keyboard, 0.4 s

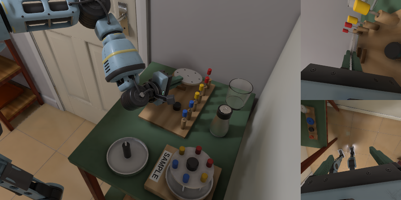R -198 708 75, 0 100 0, -10 0 -99, 110. L 97 548 618, 73 22 65, -16 98 -15, 7. Base. Camera 1474, -1 73 69, 100 1 0

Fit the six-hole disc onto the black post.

L> a39 r24 s49 e22 l4 x7
